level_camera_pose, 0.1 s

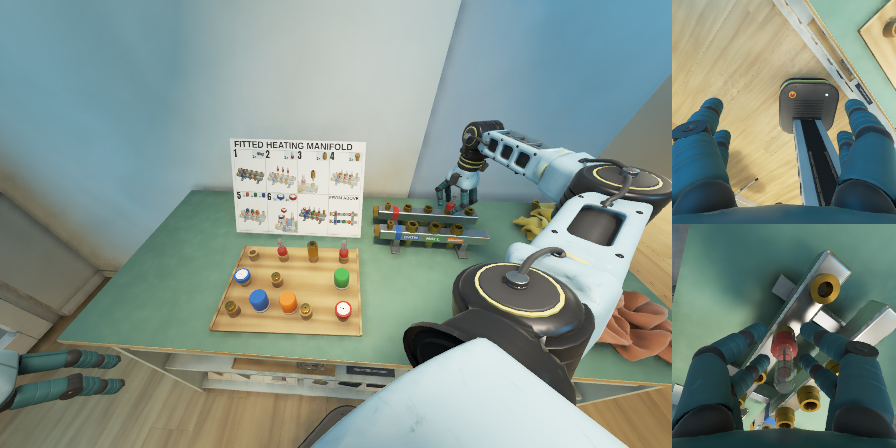R 365 446 555, 0 100 0, 49 0 -87, 30, tips 19 -23 131, 19 23 131, -19 23 131, -19 -23 131. L -347 346 34, 0 100 0, 75 0 66, 112, tips 19 66 131, 19 -66 131, -19 -66 131, -19 66 131. Base. Head -41 44. Camera 553, 0 69 72, 100 0 0
R591612389500600500549500413030t500500500i500500500m500500500r500500500 L413586258500600500575500566112t500500500i500500500m500500500r500500500 B500500500 E500500

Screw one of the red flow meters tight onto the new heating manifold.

R589612388500600500549500413030
